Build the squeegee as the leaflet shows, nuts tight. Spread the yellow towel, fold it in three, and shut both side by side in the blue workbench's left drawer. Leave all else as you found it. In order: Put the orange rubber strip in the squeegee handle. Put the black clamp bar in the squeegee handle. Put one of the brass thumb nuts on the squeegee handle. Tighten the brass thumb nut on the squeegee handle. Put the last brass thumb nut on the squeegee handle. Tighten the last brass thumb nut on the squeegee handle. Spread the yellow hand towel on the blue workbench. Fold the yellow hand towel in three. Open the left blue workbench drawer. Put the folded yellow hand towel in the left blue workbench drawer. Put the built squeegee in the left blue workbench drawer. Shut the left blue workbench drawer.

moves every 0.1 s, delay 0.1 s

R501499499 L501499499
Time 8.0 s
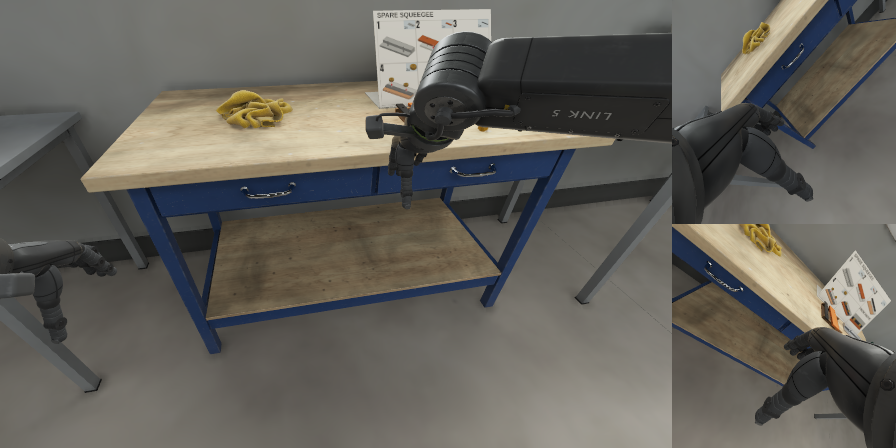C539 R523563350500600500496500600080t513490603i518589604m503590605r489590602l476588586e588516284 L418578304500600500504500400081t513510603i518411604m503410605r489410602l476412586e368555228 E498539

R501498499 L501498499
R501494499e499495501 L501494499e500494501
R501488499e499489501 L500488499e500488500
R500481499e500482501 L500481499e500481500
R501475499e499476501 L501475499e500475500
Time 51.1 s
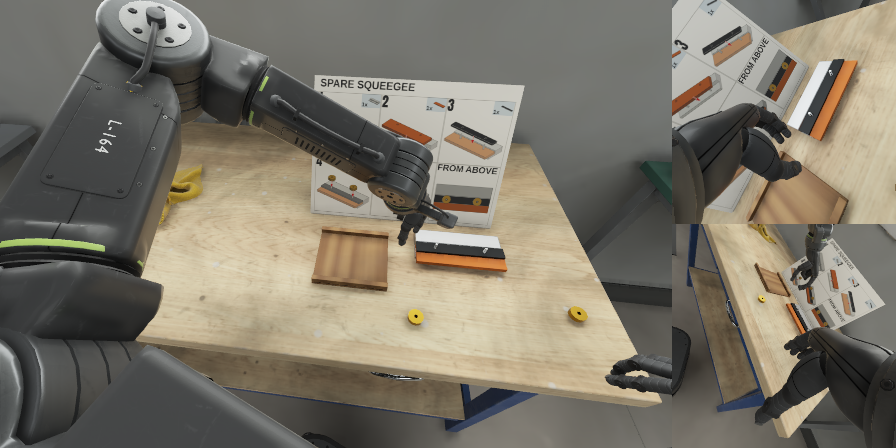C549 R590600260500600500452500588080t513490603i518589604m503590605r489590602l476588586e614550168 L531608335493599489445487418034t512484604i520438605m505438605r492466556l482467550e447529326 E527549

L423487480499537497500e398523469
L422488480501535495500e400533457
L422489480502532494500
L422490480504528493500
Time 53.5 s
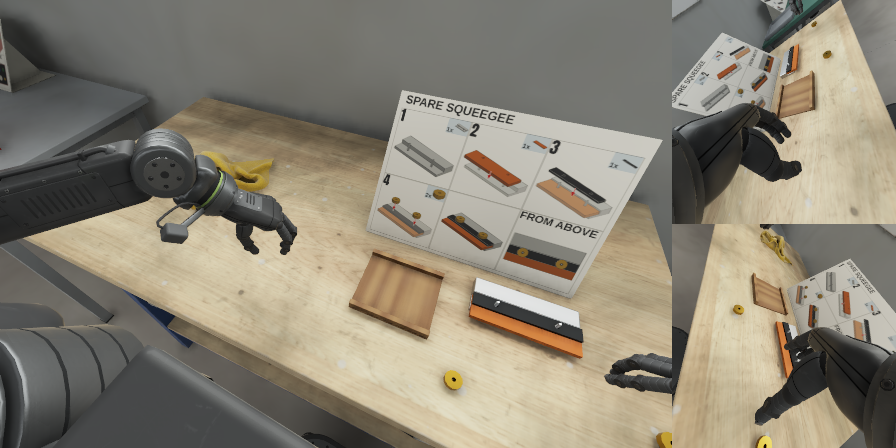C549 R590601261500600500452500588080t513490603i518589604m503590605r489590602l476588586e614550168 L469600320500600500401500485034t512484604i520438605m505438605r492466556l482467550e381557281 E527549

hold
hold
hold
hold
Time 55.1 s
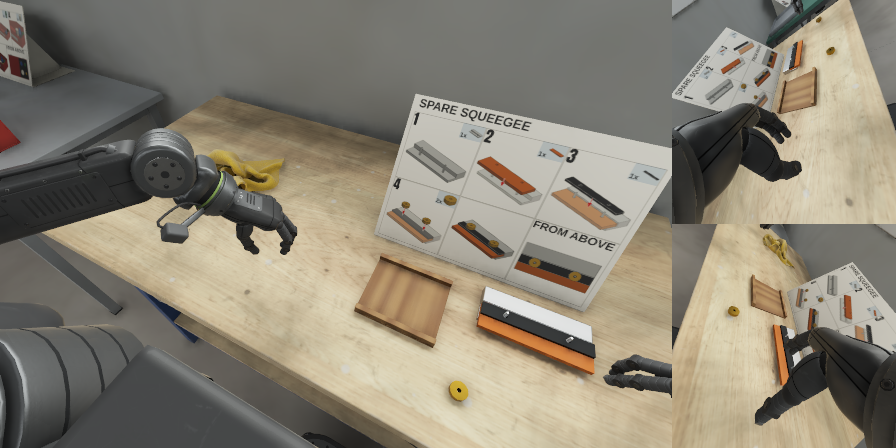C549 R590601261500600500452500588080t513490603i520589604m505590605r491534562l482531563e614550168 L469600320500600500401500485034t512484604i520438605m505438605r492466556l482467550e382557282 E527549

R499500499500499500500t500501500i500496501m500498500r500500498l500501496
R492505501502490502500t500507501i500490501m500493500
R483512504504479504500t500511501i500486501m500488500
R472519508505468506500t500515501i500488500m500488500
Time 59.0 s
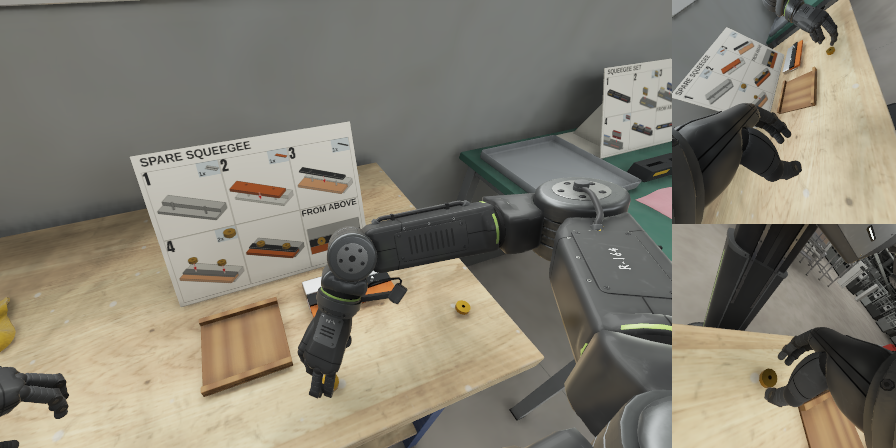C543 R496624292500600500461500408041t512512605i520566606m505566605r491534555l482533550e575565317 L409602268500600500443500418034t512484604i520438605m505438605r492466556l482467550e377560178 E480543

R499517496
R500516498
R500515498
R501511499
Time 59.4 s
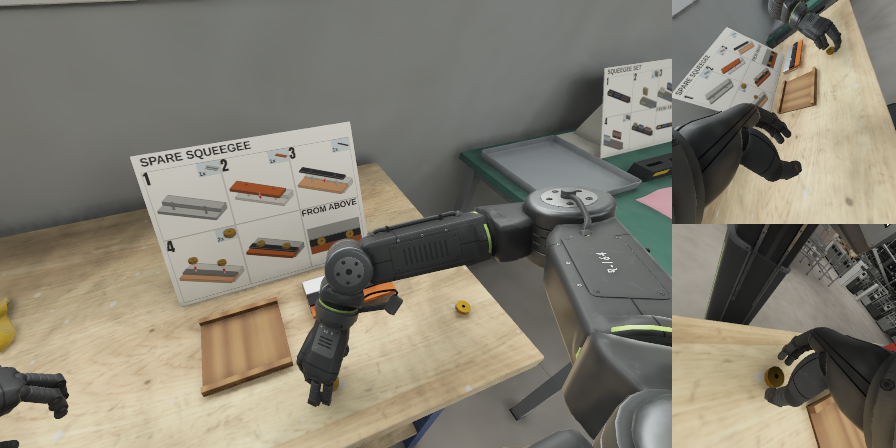C543 R495629291500600500461500408041t512512605i520566606m505566605r491534555l482533550e573568317 L409602268500600500443500418034t512484604i520438605m505438605r492466556l482467550e377560178 E480543

R501506499
hold
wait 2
Rt500505500i500495500m500495500
hold
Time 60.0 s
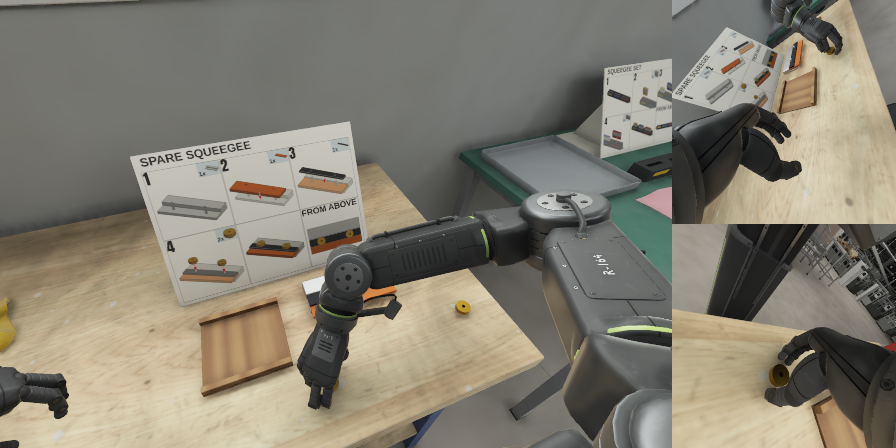C543 R495631291500600500461500408041t512512605i520566606m505566605r491534555l482533550e573569317 L409602268500600500443500418034t512484604i520438605m505438605r492466556l482467550e377560178 E480543

Ri500495500m500495500
Rt500504500i500494500m500495500
Rt500504500i500494500m500495500
Rt500504500i500494500m500495500
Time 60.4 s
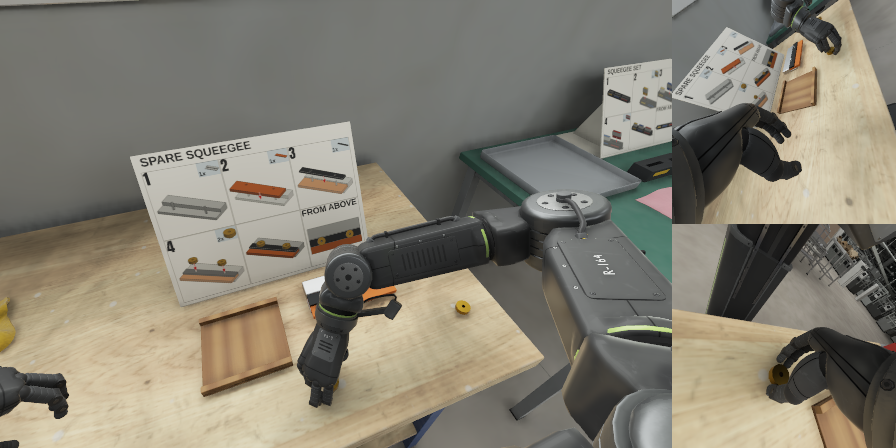C543 R495631291500600500461500408031t513517605i520560606m505561605r491534555l482533550e573569317 L409602268500600500443500418034t512484604i520438605m505438605r492466556l482467550e377560178 E480543

Rt500504500i500494500m500495500
Rt500505500i500494500m500495500
Rt500500499i500499500m500497500
Rt500505499i500498499m500498499
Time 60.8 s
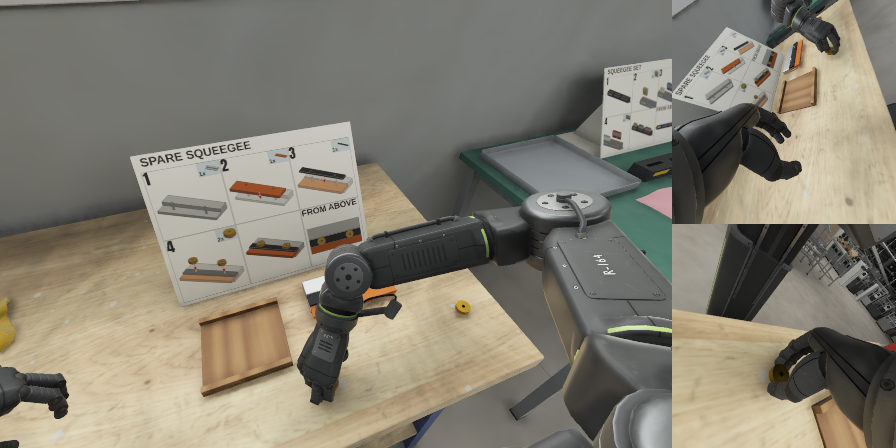C543 R495631291500600500461500408022t513520605i520555606m505556606r491534555l482533550e573569317 L409602268500600500443500418034t512484604i520438605m505438605r492466556l482467550e377560178 E480543

Rt501510497i499496498m500497498r500500498l501500498
Rt501514497i499494498m500495498
Rm500495498r500500497
Ri499494498m500494498l501500498
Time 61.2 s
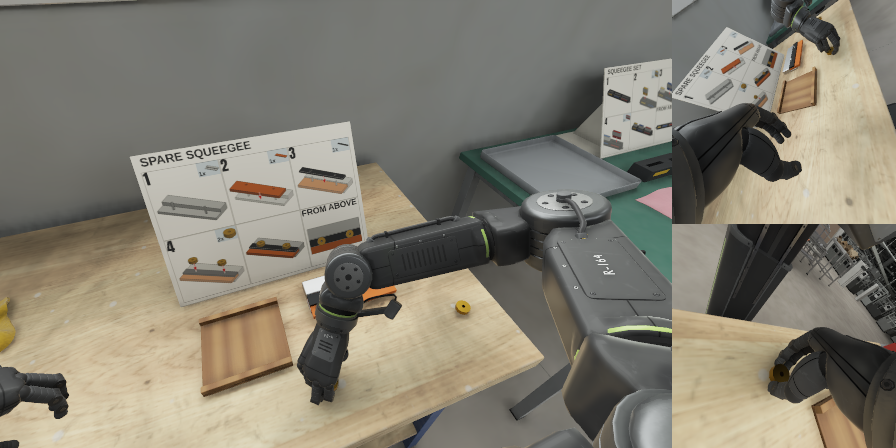C543 R495631291500600500461500408020t513521604i520553605m505555605r491534554l482533549e573569317 L409602268500600500443500418034t512484604i520438605m505438605r492466556l482467550e377560178 E480543

Rr500500498
Rr500500498l501500498
hold
Rr500500498l500500498
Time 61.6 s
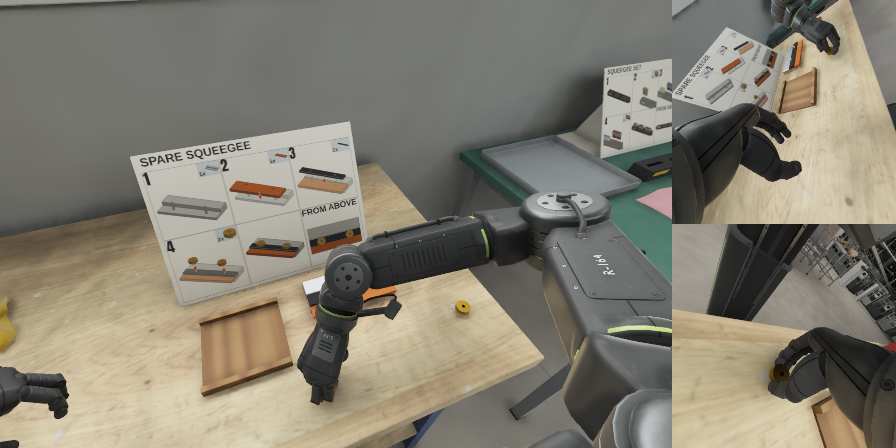C543 R495631291500600500461500408020t513521604i520553605m505555605r492534552l483533547e573569317 L409602268500600500443500418034t512484604i520438605m505438605r492466556l482467550e377560178 E480543

R501497499
R501486499r500500498l500500498
R500473503500499500500
R498467518498494496500e490480508
R496468535496489492500e475473513
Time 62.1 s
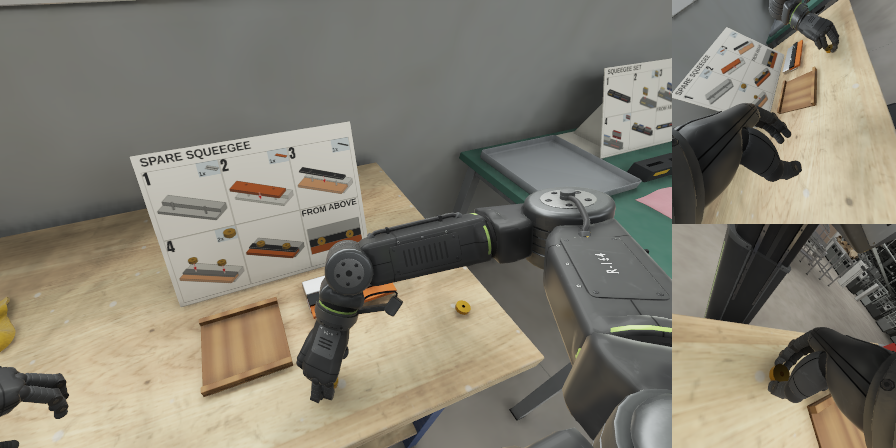C543 R495629291500600500461500408020t513521604i520553605m505555605r492533549l482533545e573568317 L409602268500600500443500418034t512484604i520438605m505438605r492466556l482467550e377560178 E480543

R493475554492487491500e462467516
R491482566491488492500r500501499l500501499e454466515
R491488572493493496500e454463512 Le499496501
R491491571497500501500e459463508 Le500501501
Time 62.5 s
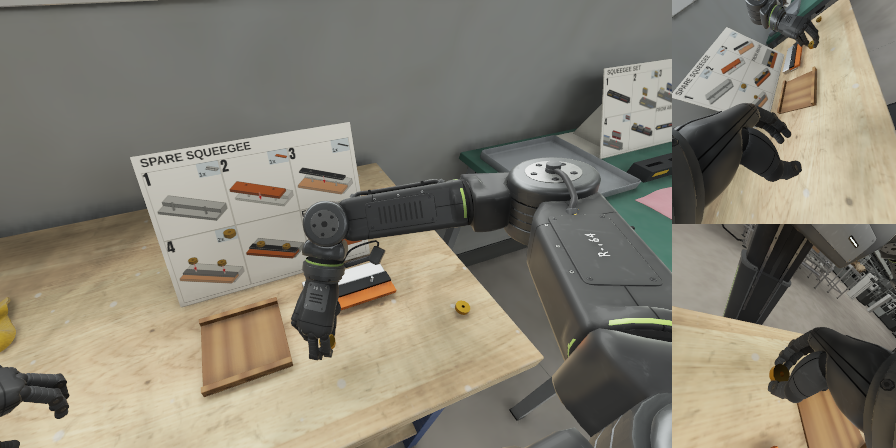C543 R494620305509599493473496404020t513521604i520553605m505555605r492533549l482533544e564559321 L409602268500600500443500418034t512484604i520438605m505438605r492466556l482467550e377560178 E480543

R492494562505508507500e479470503
R492497550512514510500e497481500
R495500532512513509500r500501499l500501500
hold
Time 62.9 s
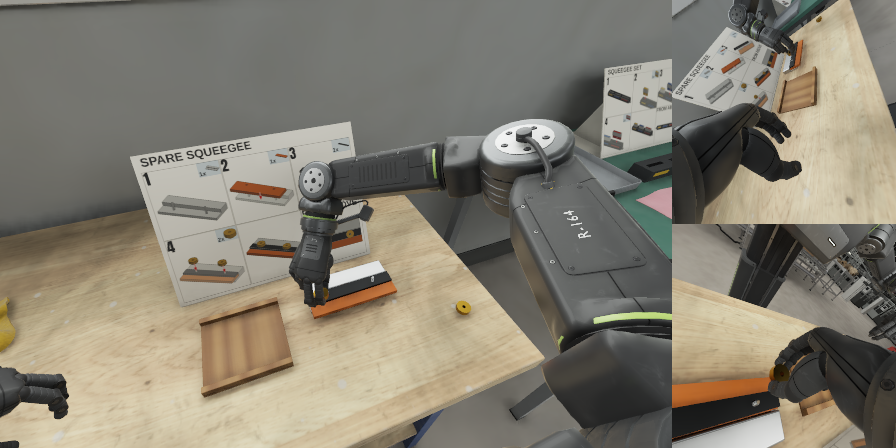C543 R490617326505600494469495405020t513521604i520553605m505555605r492534548l482534543e555549323 L410602268500600500443500418034t512484604i520438605m505438605r492466556l482467550e378560178 E480543

hold
hold
Rr499501500l500501499
hold
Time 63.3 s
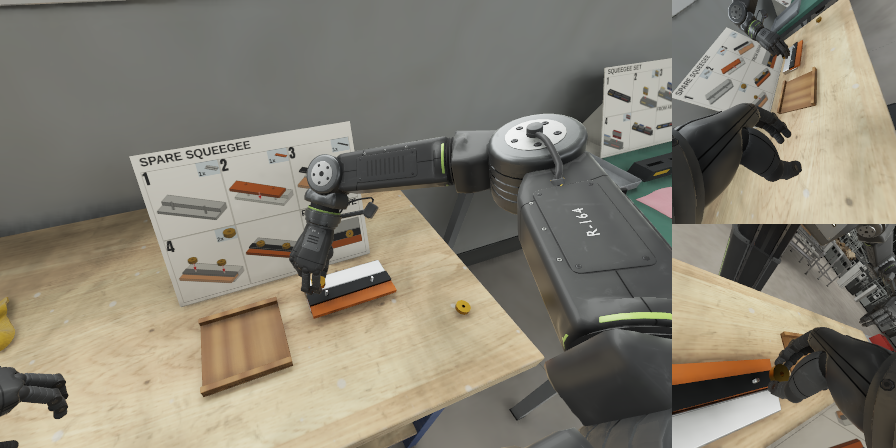C543 R489617331500600500462500407020t513521604i520553605m505555605r492535547l482535543e557548322 L409602268500600500443500418034t512484604i520438605m505438605r492466556l482467550e377560178 E480543

hold
hold
R502500499
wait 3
R507504500
R512508500
R514511500
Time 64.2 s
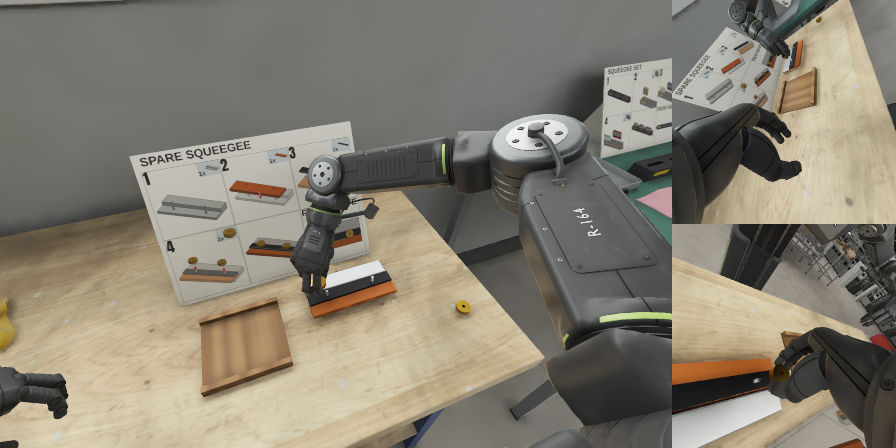C543 R490618331500600500462500407020t513521604i520553605m505555605r491536547l481536542e558548322 L409602268500600500443500418034t512484604i520438605m505438605r492466556l482467550e377560178 E480543

R511511500
R507508500
hold
hold
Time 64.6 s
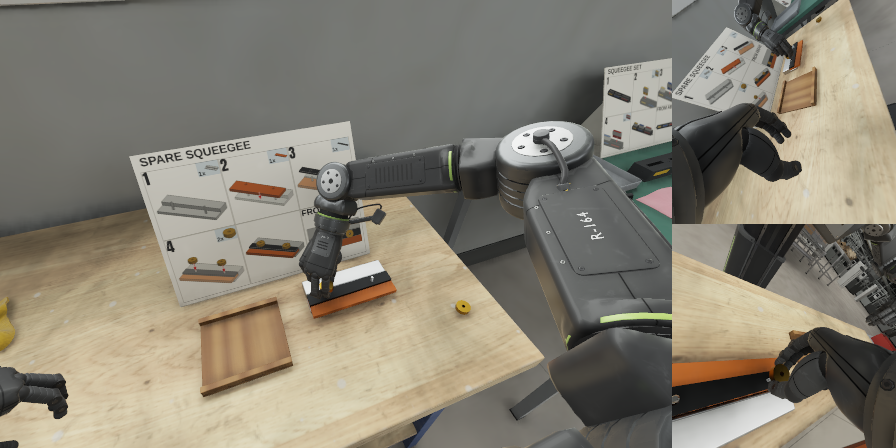C543 R493622331500600500462500407020t513521604i520553605m505555605r491536547l481536542e560550322 L409602268500600500443500418034t512484604i520438605m505438605r492466556l482467550e377560178 E480543

hold
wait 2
R500500500
R500502500
R500505500
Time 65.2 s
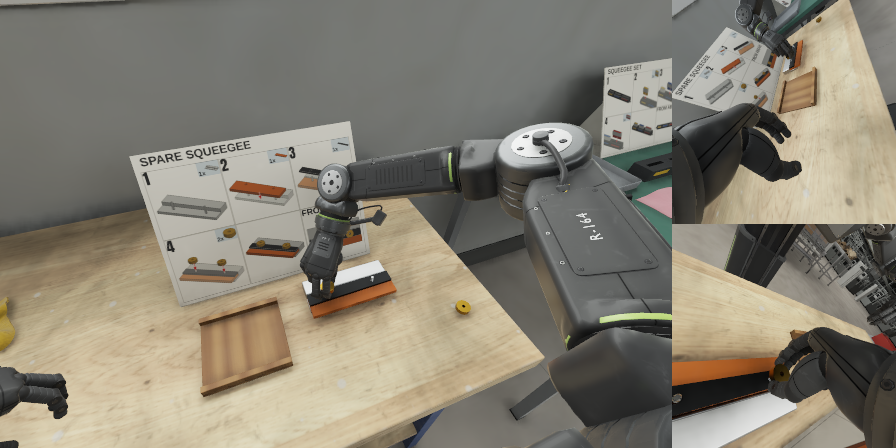C543 R493622331500600500462500407020t513521604i520553605m505555605r491536547l481536542e560550322 L409602268500600500443500418034t512484604i520438605m505438605r492466556l482467550e377560178 E480543

R501507499
R501508499
hold
hold
